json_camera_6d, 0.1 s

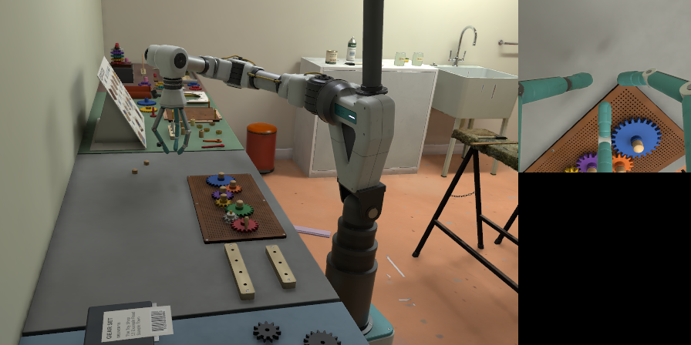R -277 -74 1535, -5 93 37, 88 -13 45, 31, tips 0 -22 199, 19 11 200, -19 11 199. Base. Camera 625, 6 -93 -37
{"arm": {"position": [-0.277, -0.074, 1.535], "rotation": [-0.464, -0.348, 0.814, 0.884, -0.132, 0.448], "gripper": 0.031, "thumb": [0.000, -0.022, 0.199], "index": [0.019, 0.011, 0.200], "middle": [-0.019, 0.011, 0.199]}, "base": [0.000, 0.000, 0.000]}

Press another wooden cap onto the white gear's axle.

{"arm": {"position": [-0.326, -0.095, 1.581], "rotation": [-0.463, -0.355, 0.812, 0.884, -0.127, 0.449], "gripper": 0.031, "thumb": [0.000, -0.022, 0.199], "index": [0.019, 0.011, 0.200], "middle": [-0.019, 0.011, 0.199]}, "base": [0.000, 0.000, 0.000]}
